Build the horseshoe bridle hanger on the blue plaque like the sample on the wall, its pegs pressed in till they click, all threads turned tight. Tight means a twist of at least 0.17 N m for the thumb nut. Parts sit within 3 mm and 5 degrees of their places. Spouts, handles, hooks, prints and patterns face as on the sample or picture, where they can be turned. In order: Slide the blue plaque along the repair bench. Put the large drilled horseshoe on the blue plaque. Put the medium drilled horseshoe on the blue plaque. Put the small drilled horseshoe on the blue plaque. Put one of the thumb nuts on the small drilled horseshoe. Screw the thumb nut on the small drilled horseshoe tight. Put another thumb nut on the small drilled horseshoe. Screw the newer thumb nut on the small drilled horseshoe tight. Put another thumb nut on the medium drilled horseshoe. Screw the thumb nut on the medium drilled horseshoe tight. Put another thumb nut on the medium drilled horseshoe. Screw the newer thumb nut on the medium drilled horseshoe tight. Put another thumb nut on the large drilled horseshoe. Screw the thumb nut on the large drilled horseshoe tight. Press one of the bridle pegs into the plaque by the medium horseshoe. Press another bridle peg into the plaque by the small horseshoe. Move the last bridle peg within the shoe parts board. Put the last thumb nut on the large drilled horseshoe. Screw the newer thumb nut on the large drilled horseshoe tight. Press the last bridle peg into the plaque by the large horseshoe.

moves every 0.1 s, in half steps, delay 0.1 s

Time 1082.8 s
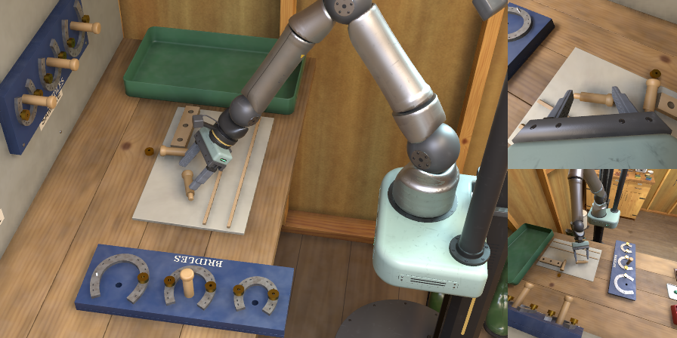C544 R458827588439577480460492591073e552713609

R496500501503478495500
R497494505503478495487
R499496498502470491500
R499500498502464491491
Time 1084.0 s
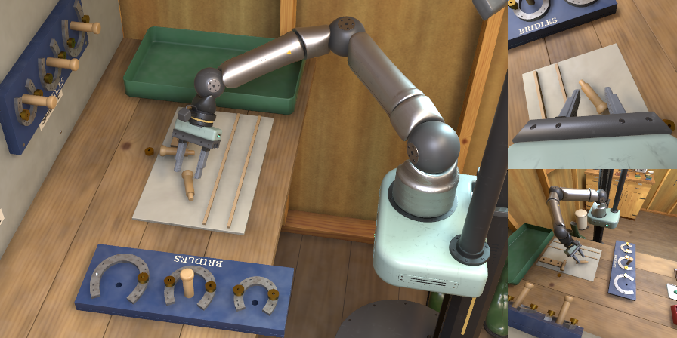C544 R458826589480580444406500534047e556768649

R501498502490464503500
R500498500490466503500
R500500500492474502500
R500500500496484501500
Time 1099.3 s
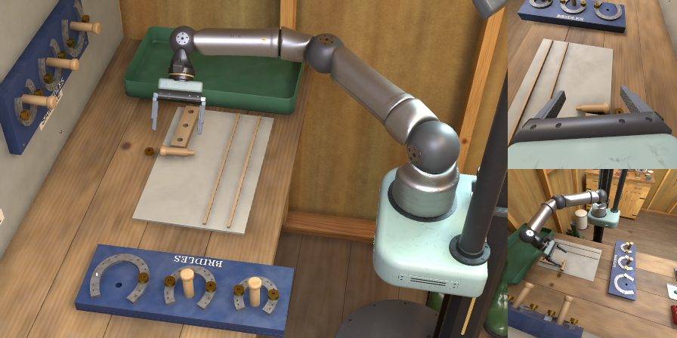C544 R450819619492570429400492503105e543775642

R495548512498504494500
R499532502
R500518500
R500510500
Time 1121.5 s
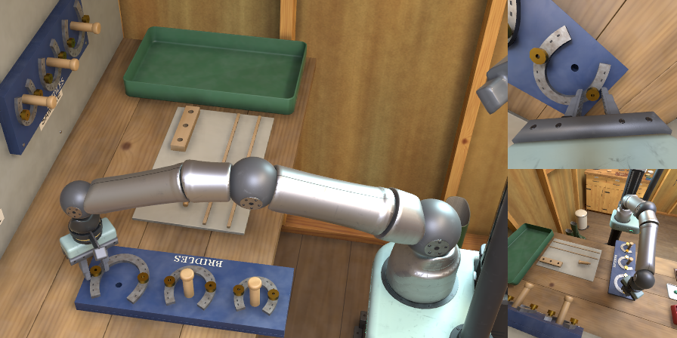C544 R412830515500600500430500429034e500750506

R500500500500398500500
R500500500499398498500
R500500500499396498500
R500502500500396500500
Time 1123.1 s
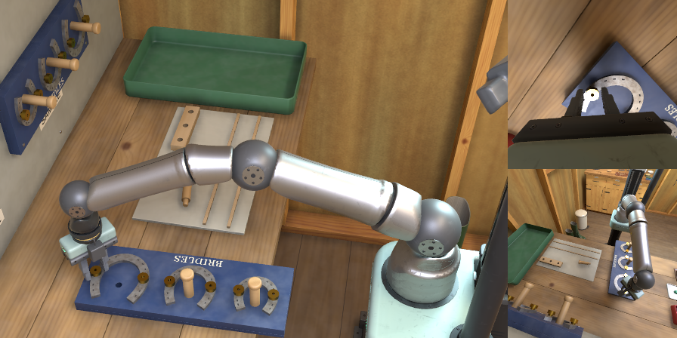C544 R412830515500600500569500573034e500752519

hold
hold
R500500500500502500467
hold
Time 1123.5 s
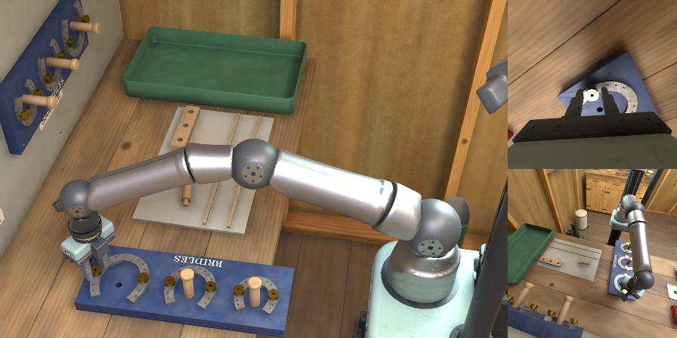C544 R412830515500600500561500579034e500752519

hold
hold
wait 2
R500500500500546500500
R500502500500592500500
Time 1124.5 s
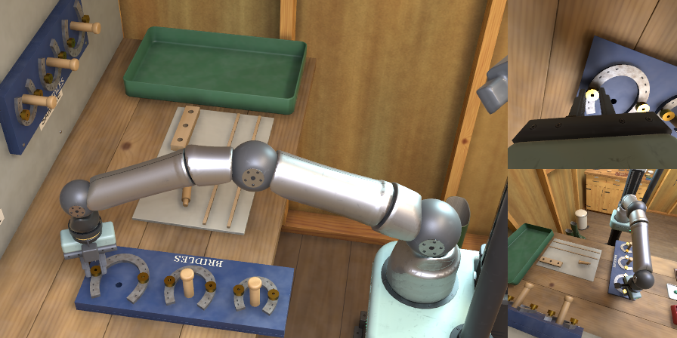C544 R412830515500600500600500503024e500751516

R500502500500608500500
R500502500500608500500
R500502500500608500500
R500500500499608498500
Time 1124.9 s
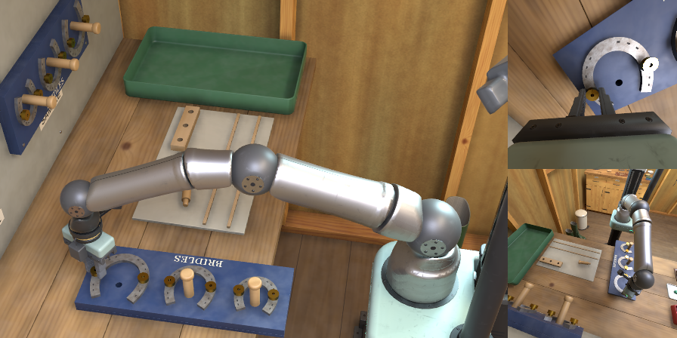C544 R412830515499600500569500428024e500750512

R500500500499608498500
R500502500500608500500
R500502500500610500500
R500502500500608500500
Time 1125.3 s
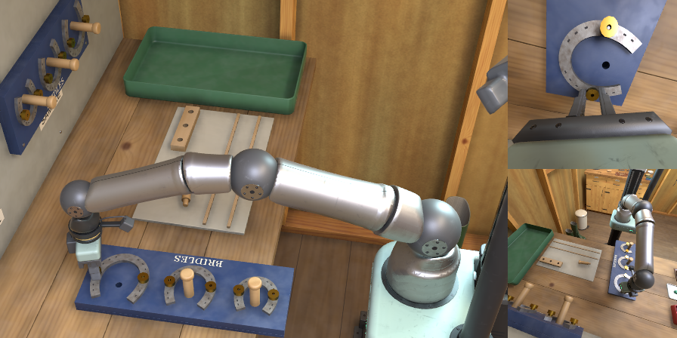C544 R412830515500600500482500402024e500750509

R500500500500608500500
R500500500499608498500
R500500500500608500500
R500500500500608500500
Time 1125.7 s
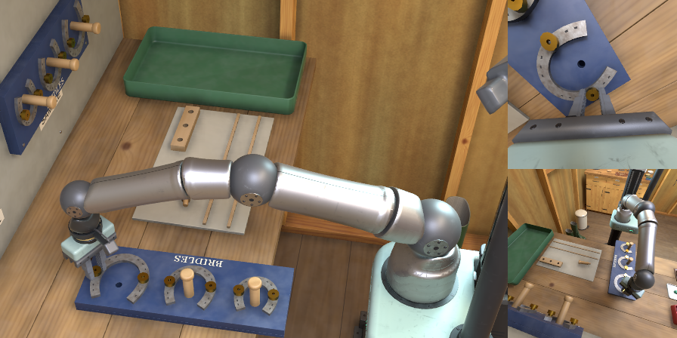C544 R412830515500600500421500438024e500750505

R501500502500608500500
R501500502500608500500
R501500502500608500500e496508476
R501500502500608500500
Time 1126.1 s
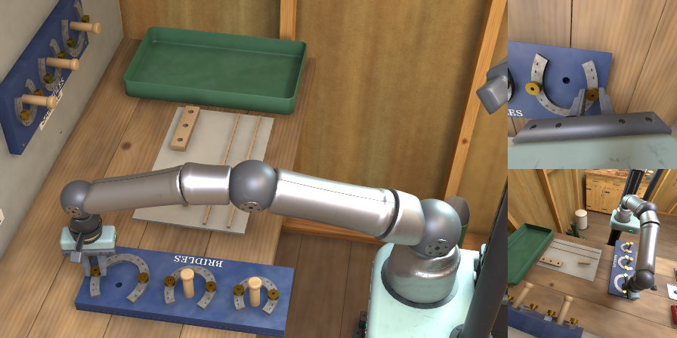C544 R412831515500600499404500528024e499752501

R501500502501608498500
R501500502499602498500
R501500502500562500500
R501500502500520500500
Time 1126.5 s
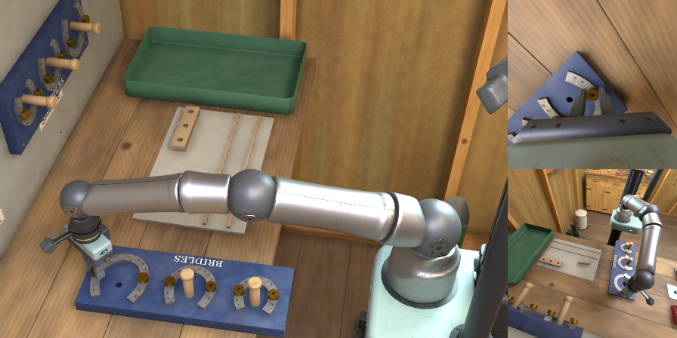C544 R412831515500600500443500582024e499753498

hold
hold
R501500502500500500510
R501500502500500500509
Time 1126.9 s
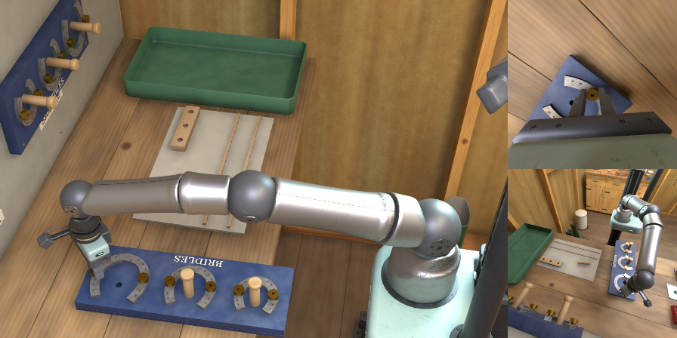C544 R412831515500600500444500583029e499753498

hold
R499500498
R499500498500474500500
R499500498500430500500
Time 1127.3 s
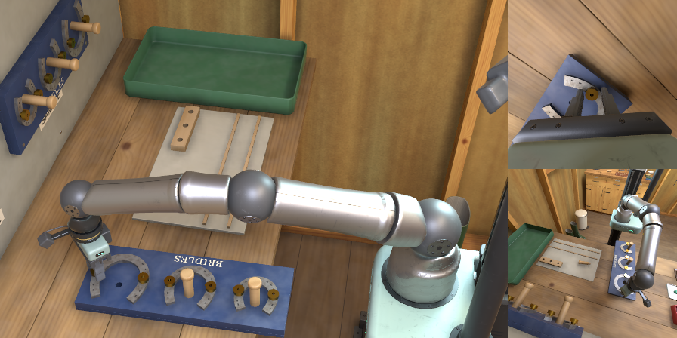C544 R412831515500600500438500578033e499753499

R500500500500402500500
R500500500500392500500
R500500500500392500500
R500500500500392500500
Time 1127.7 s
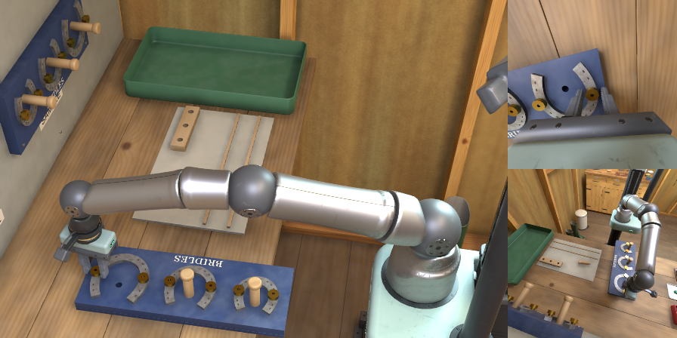C544 R412831515500600500401500510033e499752502

R502500499500392500500
R500500500500392500500
R500500500500392500500
R501500502500392500500
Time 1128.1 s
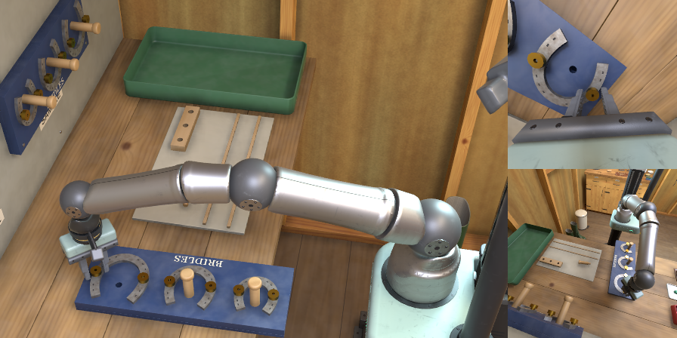C544 R412831515500600500426500433033e500751505

R500500500500392500500
R500500500500392500500
R500500500500392500500
R500500500500392500500
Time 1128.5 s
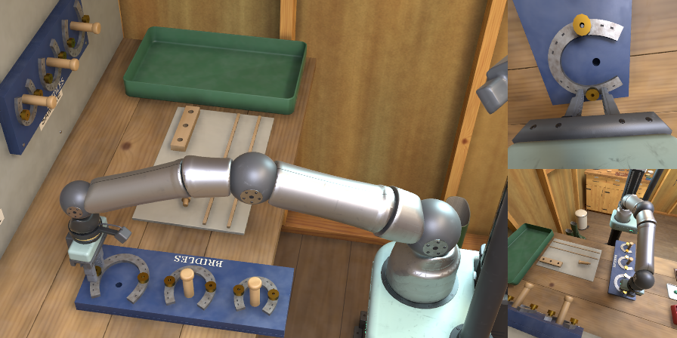C544 R412831515500600500511500401033e500750509

R500500500500392500500
R500500500500392500500
R500500500500392500500
R500502500500392500500
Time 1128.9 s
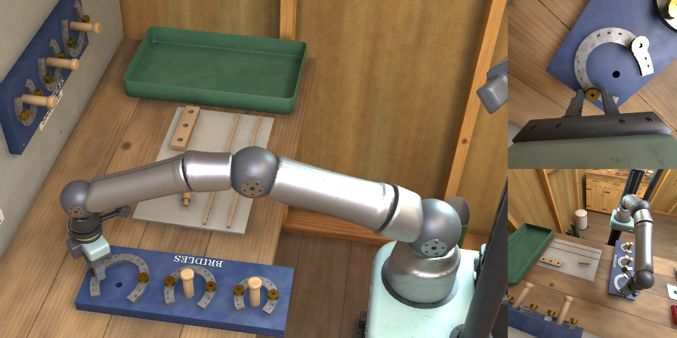C544 R412831515500600500574500433033e500750512

R500500500500392500500
R500500500500392500500
R500500500500392500500
R500500500500392500500
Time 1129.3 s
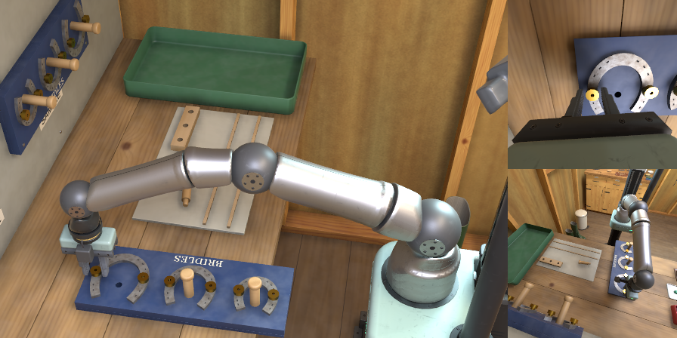C544 R412831515500600500599500511033e500751516

R500500500500392500500
R500500500500392500500
R499500498500416500500
R500500500500460500500
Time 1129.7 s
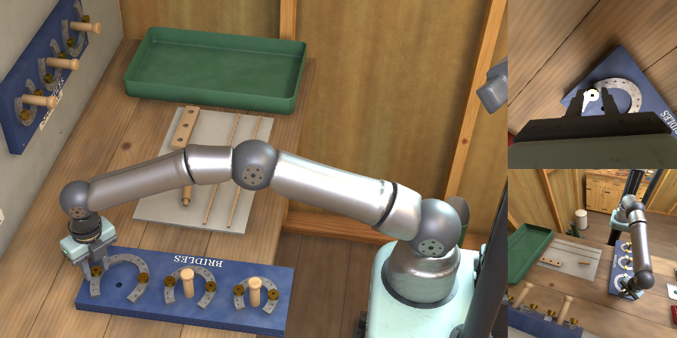C544 R412831515500600500565500576033e500752519

hold
hold
R500500500500502500467
hold
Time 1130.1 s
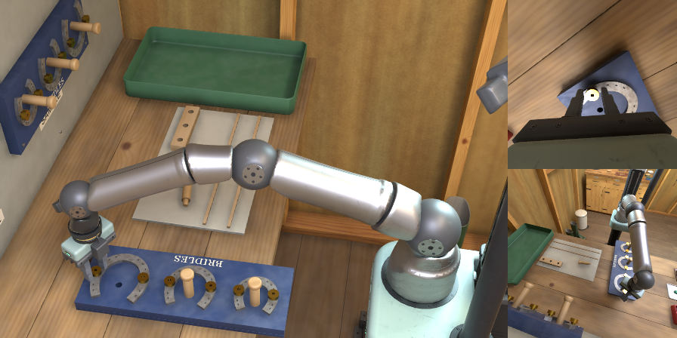C544 R412831515500600500562500579031e500752519

hold
hold
R500500500500524500500
R500500500500570500500
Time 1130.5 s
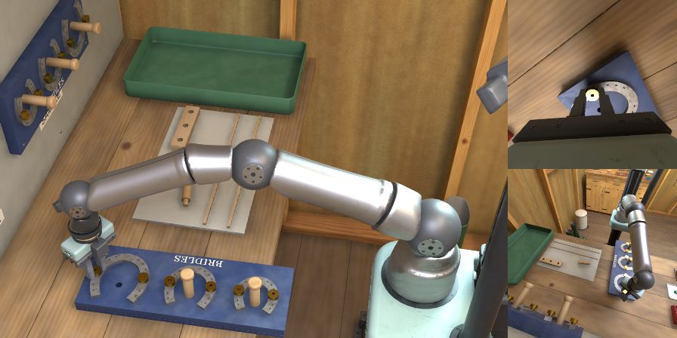C544 R412831515500600500567500574022e500752519

R500500500500600500500
R500500500500606500500
R500500500500608500500
R499500498500608500500
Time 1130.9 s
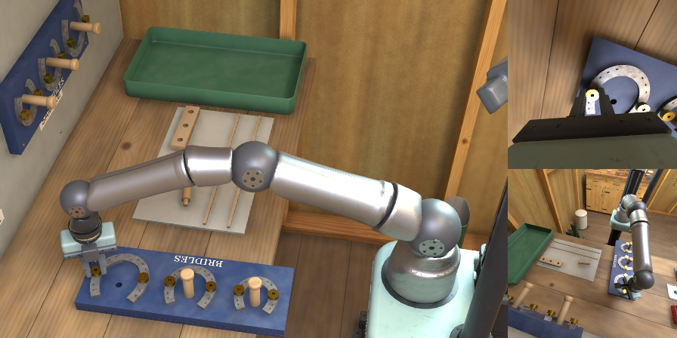C544 R412831515500600500600500503022e500751516

R499500498500608500500
R500500500500608500500
R500500500500608500500
R500500500500608500500
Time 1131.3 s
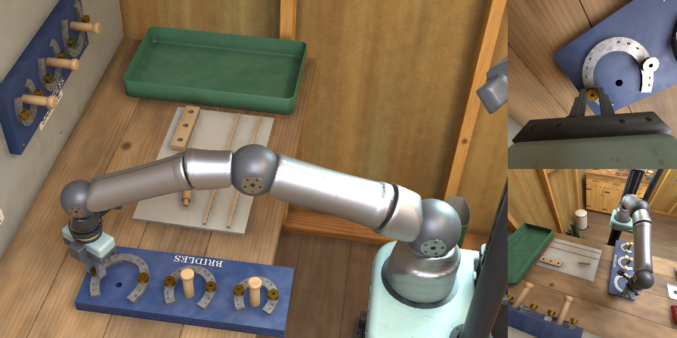C544 R412831515500600500570500428022e500750512

R500500500500610500500
R500500500500608500500
R500500500499608498500
R500500500499608498500
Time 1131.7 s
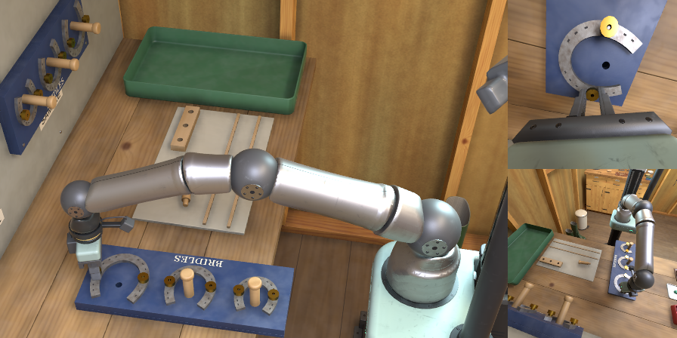C544 R412831515500600500493500400022e500750509

R498500501500608500500
R498500501500608500500
R498500501502608499500
R500500500502608499500
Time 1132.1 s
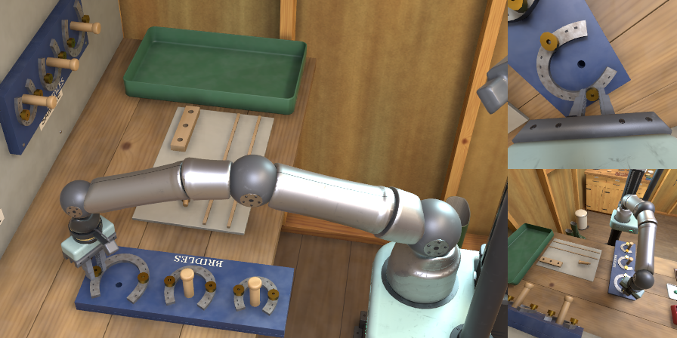C544 R412831515500600500421500438022e500751505

R500500500500608500500
R501500502500608500500
R501500502500608500500
R501500502502610499500
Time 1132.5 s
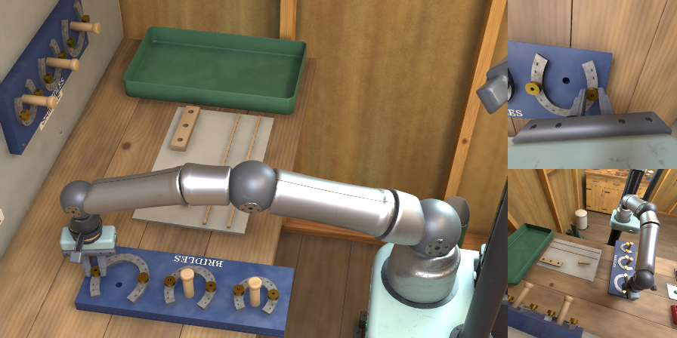C544 R412831515500600499402500517022e499751502

R501500502502608499500
R501500502500608500500
R500500500500584500500
R500500500500538500500
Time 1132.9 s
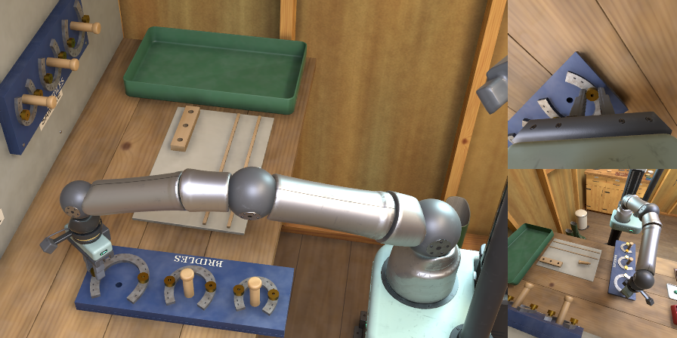C544 R412831515500600500443500582022e499753499

hold
hold
R501500502500500500511
hold
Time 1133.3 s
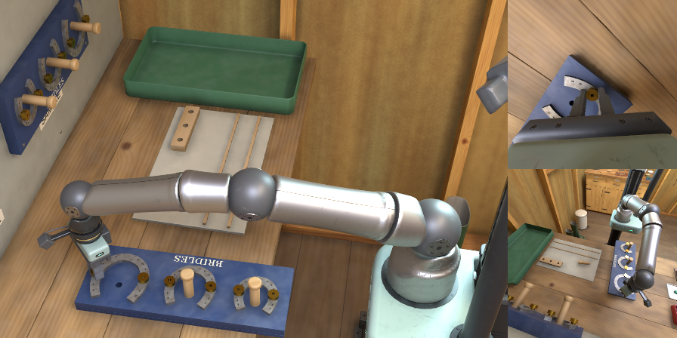C544 R412831515500600500444500583033e499753499

R500500500
hold
R499500498500492500500
R500500500500454500500
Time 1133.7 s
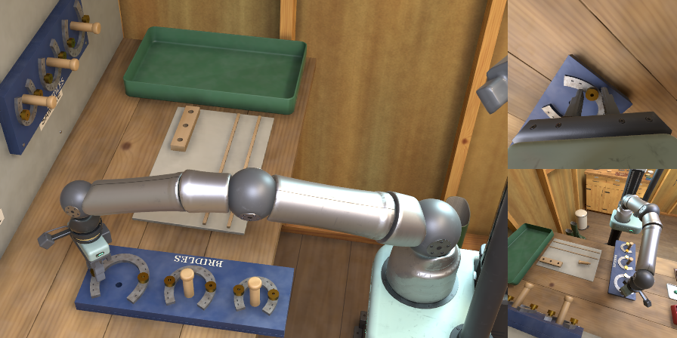C544 R412831515500600500438500578033e499753499

R500500500500414500500e499500504
R501500502500396500500
R500502500500392500500
R500500500500392500500
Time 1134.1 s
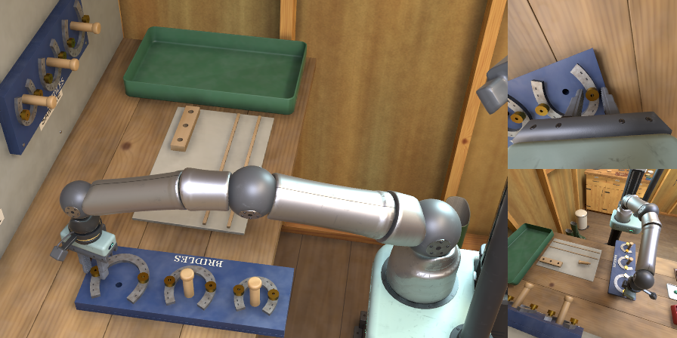C544 R412831515500600500402500521033e499752501

R499500498500392500500
R500500500500390500500
R501500502500392500500
R500500500500392500500
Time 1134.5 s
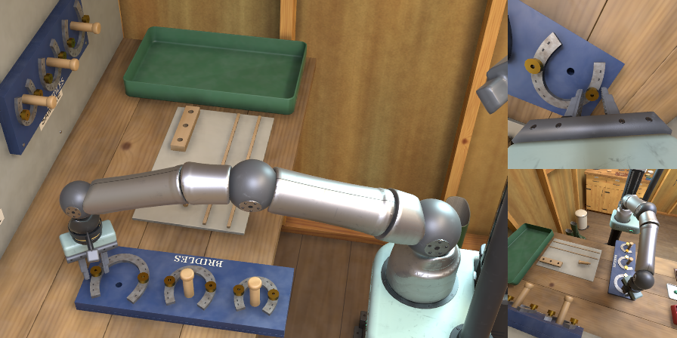C544 R412831515500600500419500441033e500751505

R500500500500392500500
R500500500500392500500
R500500500500392500500
R500500500500392500500
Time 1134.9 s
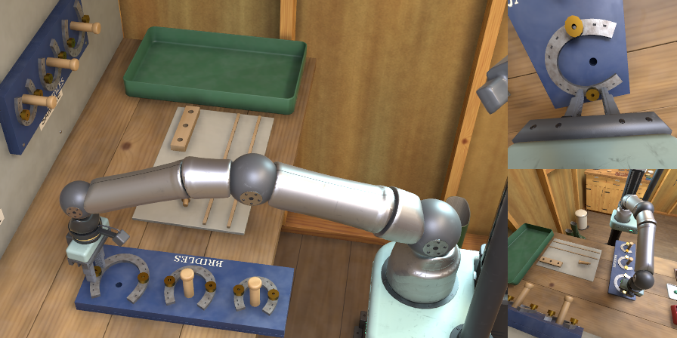C544 R412831515500600500490500400033e500751508

R500500500500392500500
R502500499500392500500
R500500500500392500500
R500500500500392500500
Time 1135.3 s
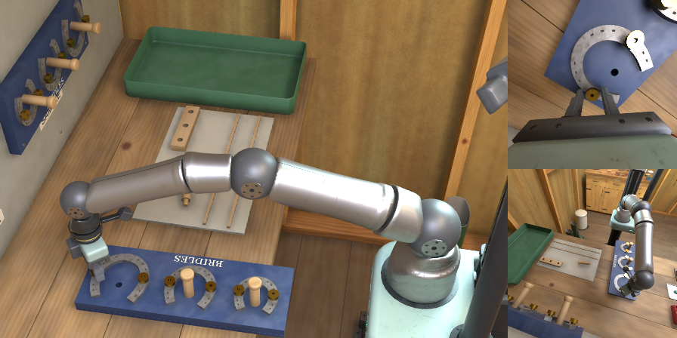C544 R412831515500600500567500426033e500751512

R500500500500392500500
R500500500500394500500
R500500500500392500500
R500500500500392500500
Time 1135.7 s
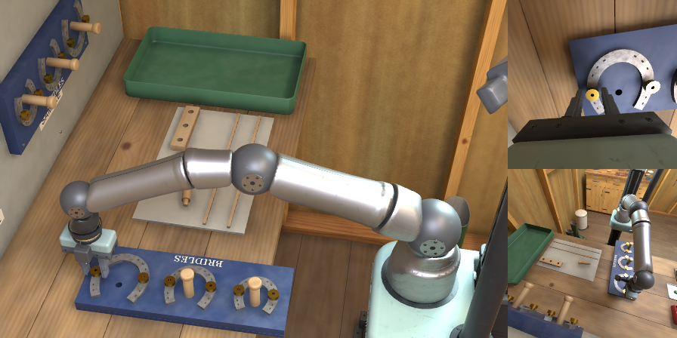C544 R412831515500600500600500500033e500751515

R500500500500392500500
R500500500500392500500
R500500500500400500500
R500500500500438500500
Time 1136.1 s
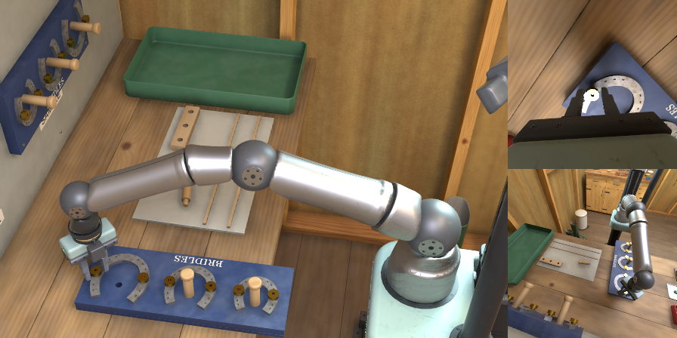C544 R412831515500600500565500576033e500752519

hold
R499500498498498501500
R500500500500500500467
R500500500500500500500
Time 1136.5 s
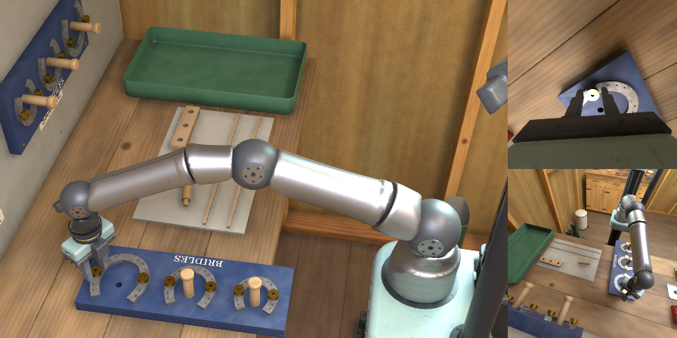C544 R412831515500600500562500579025e500752519

hold
hold
R502500499500508500500
R502500499500546500500
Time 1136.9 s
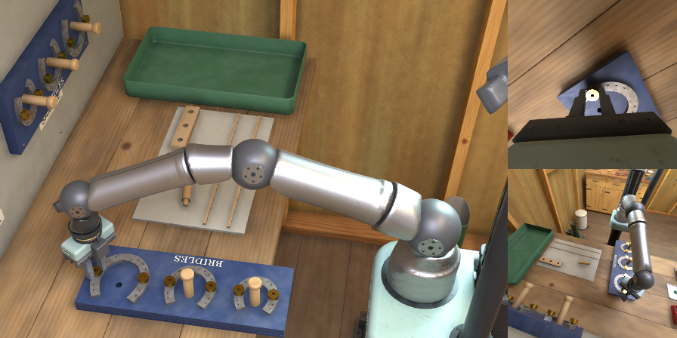C544 R412831515500600500567500574024e500752519

R502502499500588500500
R501500498500606500500
R499500498500608500500
R499500498500610500500
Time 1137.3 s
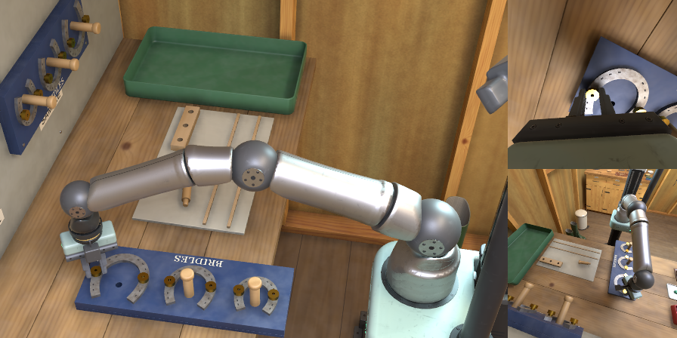C544 R412831515500600500599500514024e500751516

R499500498500610500500
R499502498500610500500
R499502498500608500500
R499500498500608500500
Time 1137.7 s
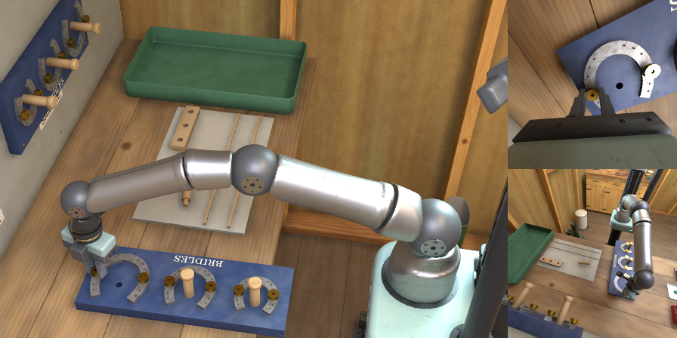C544 R412831515500600500577500436024e500750513

R499500498500610500500
R499500498498610501500
R500500500500608500500
R498500501500608500500
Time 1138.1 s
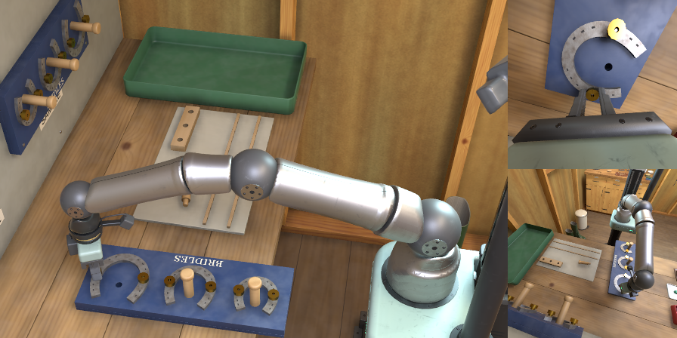C544 R412831515500600500503500400024e500750509

R498500501500608500500
R498500501500608500500
R498500501500608500500
R498500501500608500500
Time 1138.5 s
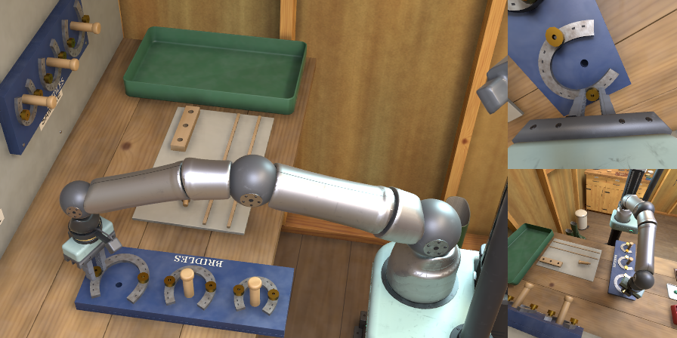C544 R412831515500600500428500431024e500751506

R498500501500608500500
R500500500502608499500
R500500500502608499500
R501500502500608500500
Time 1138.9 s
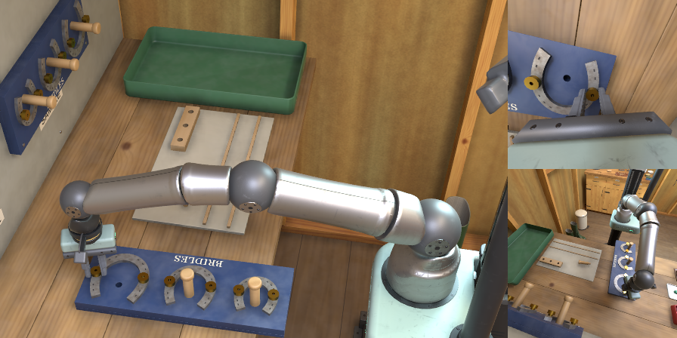C544 R412831515500600500401500517024e499752502

R501500502500610500500
R501500502502610499500
R501500502502600499500
R500500500500562500500
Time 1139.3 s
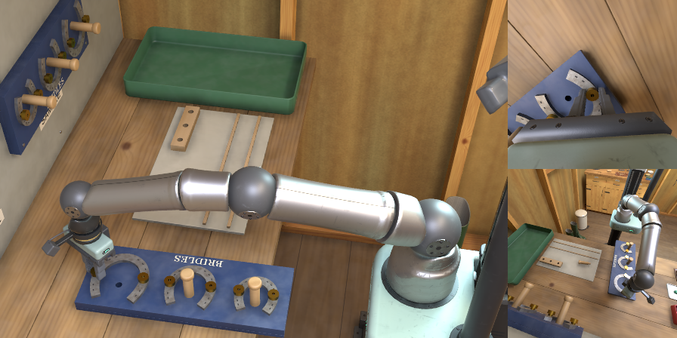C544 R412831515500600500441500581024e499753499

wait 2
R500500500500500500500
hold
R501500502500500500510
hold
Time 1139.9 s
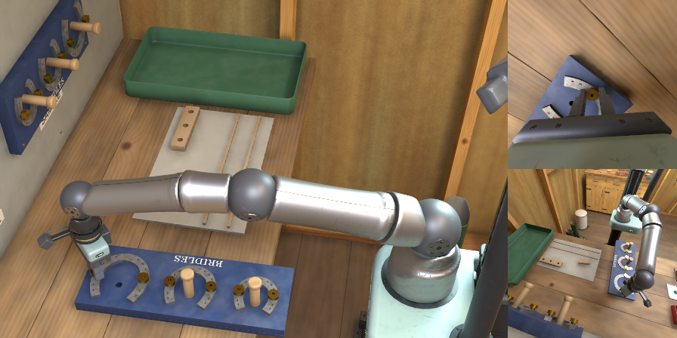C544 R412831515500600500444500583024e499753499

hold
hold
R499500498500492500500
R499500498500454500500
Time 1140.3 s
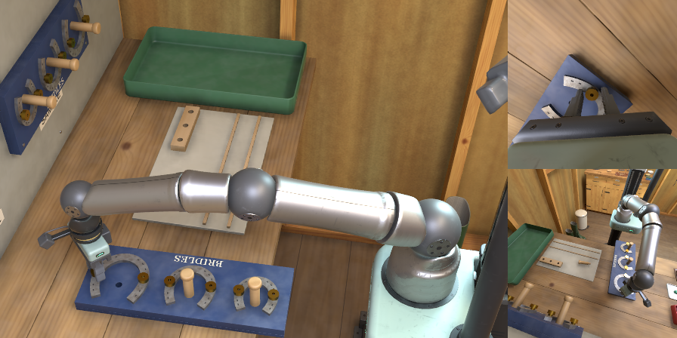C544 R412831515500600500442500581034e499753499

R500500500500412500500
R501500502500396500500e500498506
R500500500500392500500
R501502498500392500500
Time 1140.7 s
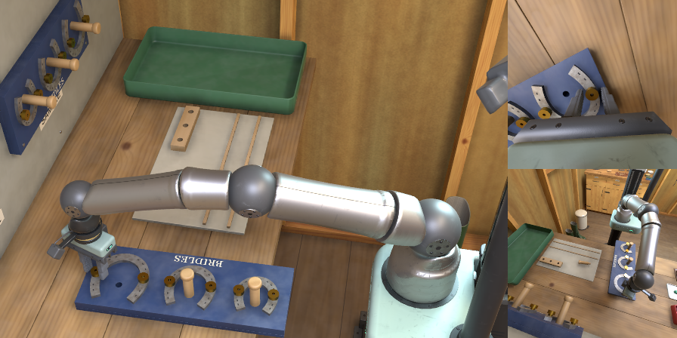C544 R412831515500600500405500531034e499752501

R500500500500392500500
R500500500500392500500
R500500500500392500500
R501500502500392500500
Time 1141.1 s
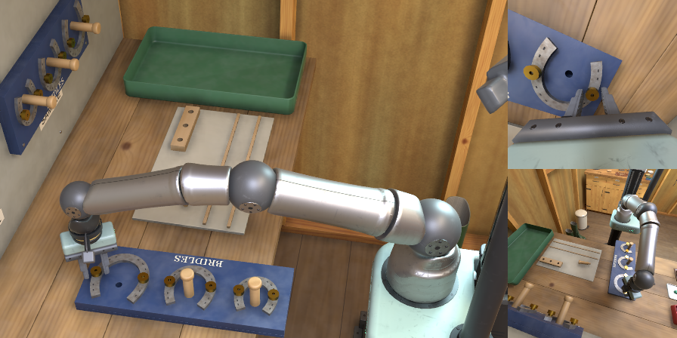C544 R412831515500600500413500450034e500751504

R500500500500392500500
R499500498500392500500
R500500500500392500500
R500500500500392500500
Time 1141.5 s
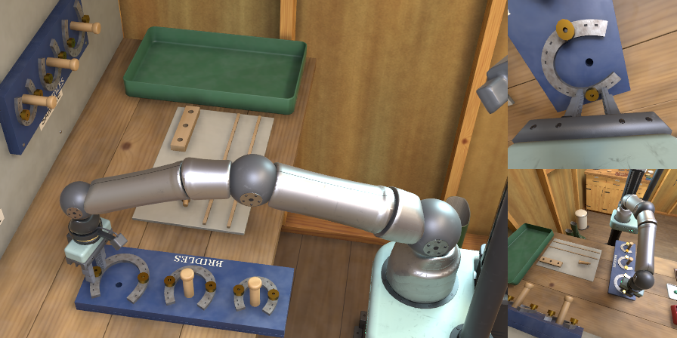C544 R412831515500600500479500402034e500751508

R500500500500392500500
R500500500500392500500
R501500502500392500500
R500500500500392500500
